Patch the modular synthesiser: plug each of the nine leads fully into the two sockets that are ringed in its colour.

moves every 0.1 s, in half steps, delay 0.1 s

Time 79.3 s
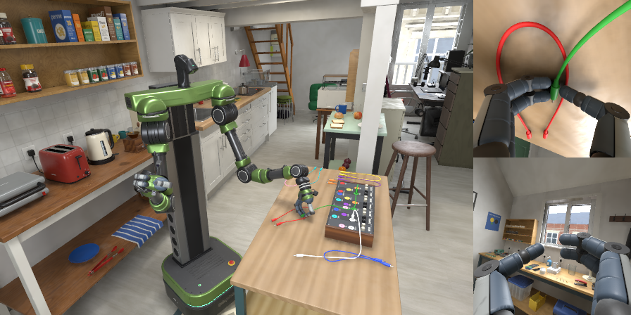C523 R422606458508449414402478504021t500481629i512518631m488518631e397694563 L577718560490599490546495412010t500519629i512491630m488492631e508687630

Li500504501m500500499
Li500504500
Li500502500
Lt500491495i500505496m500508496
Lt500483489i500511492m500515492
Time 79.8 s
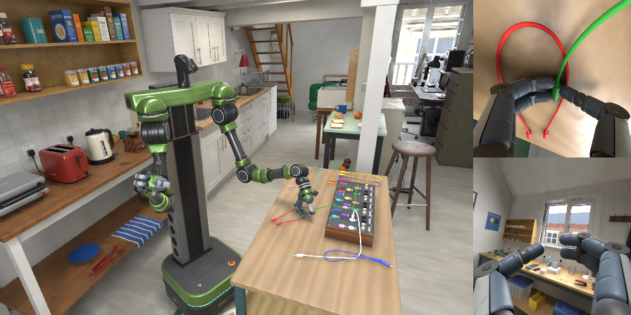C523 R422606458508449414402478504021t500481629i512518631m488518631e397694563 L577718561490599490546496412008t500519629i512495630m488493630e508687630

Lt500477483i500516488m500519488
L501498497t500480485i500516489
L501490497t500482487
L501478497t500482489
L501468497
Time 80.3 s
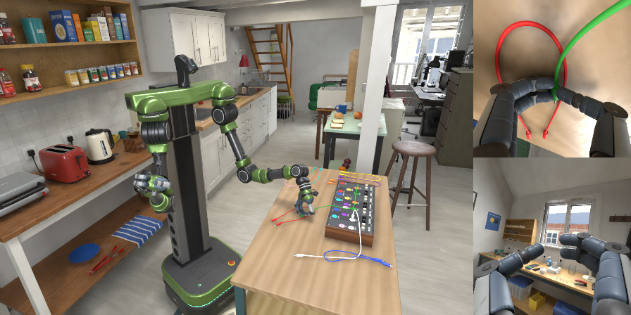C523 R422606458508449414403478504021t500481629i512518631m488518631e397694563 L577718560490599490546496412002t500514625i512495629m488495631e508687629

L499464498
L499462498
L499464498
L501470497
L501480497
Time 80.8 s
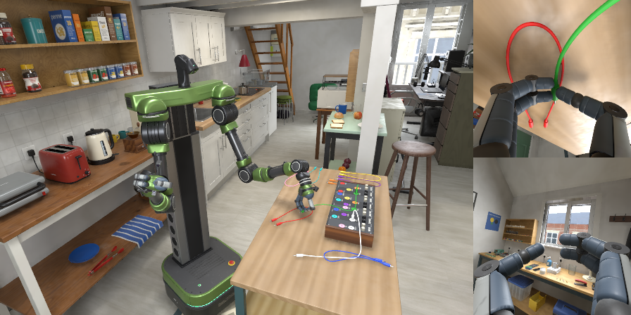C523 R422606458508449414403478504021t500481629i512518631m488518631e397694563 L577710561490599490546496412002t500514625i512495630m488495631e510686628

hold
hold
hold
hold
L506476499
L513444503
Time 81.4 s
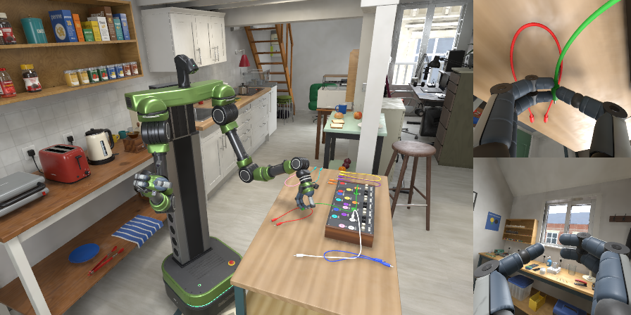C523 R422606458508449414403478504021t500481629i512518631m488518631e397694564 L577708561490599490546496412002t500514625i512495630m488495631e511686628

L522408504
L527386504501500497500
L530374503502506490500
L532370502504512480500
L538370499504520471500
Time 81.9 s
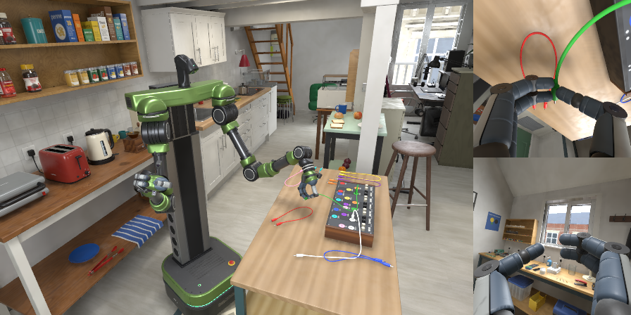C523 R422606458508449414403478504021t500481629i512518631m488518631e397694564 L582688562492599490545495411002t500514625i512495630m488495631e520680622

L546370493504524464500
L555374484505526460500
L564380472505526457500
L573388463505528457500
L582396454505528457500
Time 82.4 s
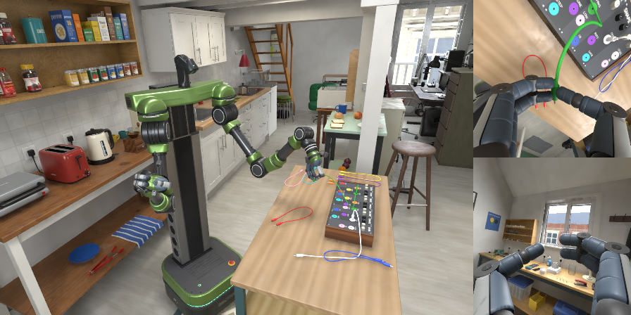C523 R422606458508449414403478504021t500481629i512518631m488518631e397694564 L593662560517598492527488405002t500514625i512495630m488495631e530669614

L589404449505528455500
L595414444505528455500
L600424441503528456500
L606432440503526456500
L615446440503526456500
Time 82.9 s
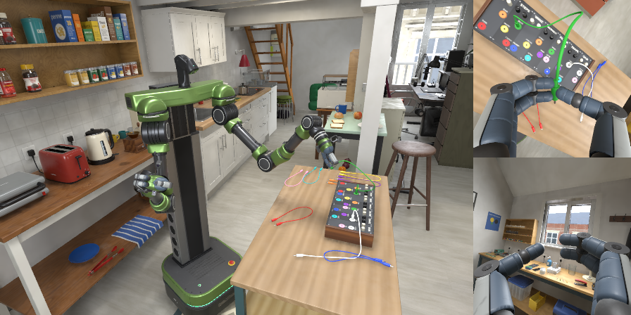C523 R422606458508449414403478504021t500481629i512518631m488518631e397694564 L612643550543589489504486401002t500514625i512495630m488495631e539656606

L621460442505526455500
L627482446505528455500
L632500450503528456500
L633522458503528456500
L632540465503528456500
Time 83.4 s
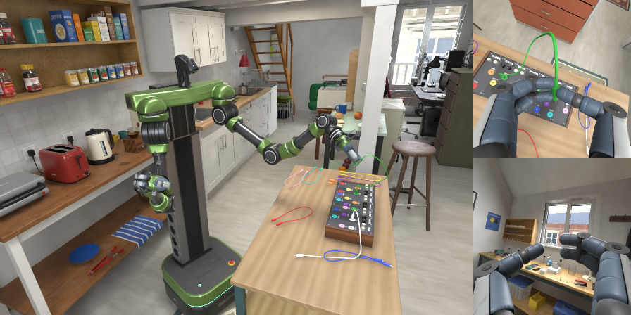C523 R422606458508449414403478504021t500481629i512518631m488518631e397694564 L638636539565573481481492402002t500514625i512495630m488495631e547645605

L630556469503528456500
L627566472503528456500
L615574479504526458500
L594580487503524461500
L541594506503520465500
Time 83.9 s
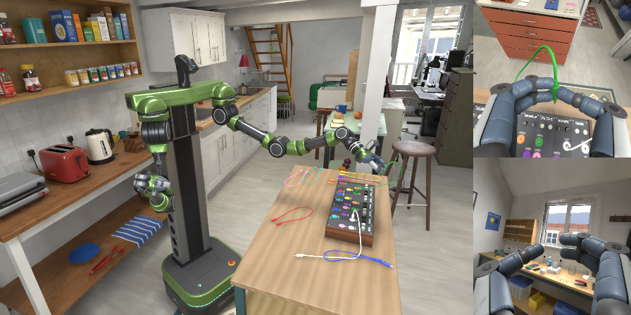C523 R422606458508449414403478504021t500481629i512518631m488518631e397694564 L663646533579552469462503408002t500514625i512495630m488495631e554635607

L487608524502518472500
L443620538502512481500
L420614542501506488500
L401592547496502488500
L386570550494500483500
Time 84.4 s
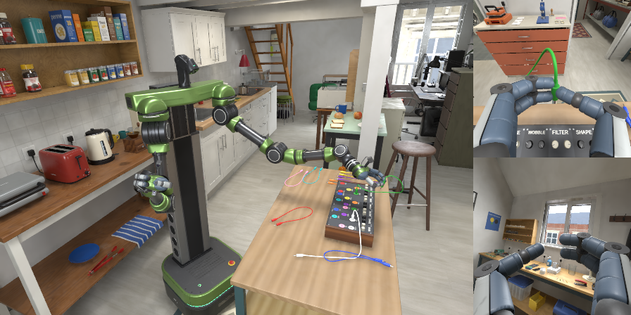C523 R422606458508449414403478504021t500481629i512518631m488518631e397694564 L659667538583540462454511412002t500514625i512495630m488495631e543659616

L383562552488500472500
L392568547485500465500
L422584532482500464500
L455596518485500470500
L483592506490500480500
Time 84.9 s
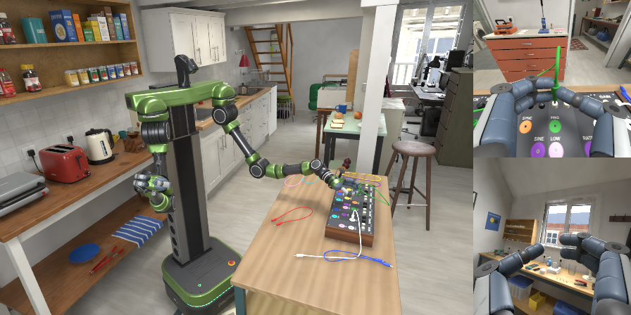C523 R422606458508449414402478504021t500481629i512518631m488518631e397694564 L638680547589519459456511411002t500514625i512495630m488495631e521681627

L498580501
L502552499
L502528499
hold
hold
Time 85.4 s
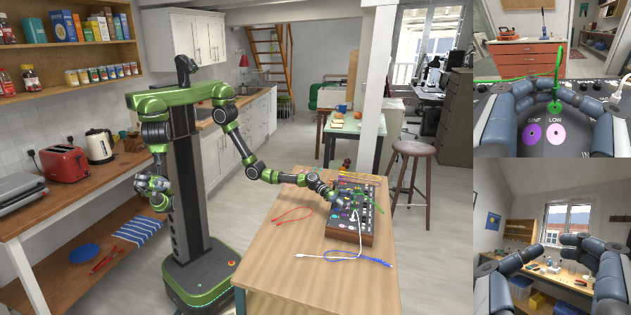C523 R422606458508449414403478504021t500481629i512518631m488518631e397694564 L637692548590512458457512411002t500514625i512495630m488495631e519682628

hold
hold
hold
hold
hold
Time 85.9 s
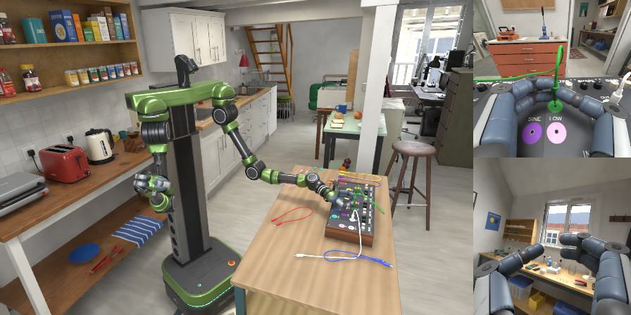C523 R422606458508449414403478504021t500481629i512518631m488518631e397694564 L637692548590512458457512411002t500514625i512495630m488495631e520682628

hold
L500506496499498498500
L500512496500498496500
L500516496499500494500
L503514496
L504514496
L506510495500500500500
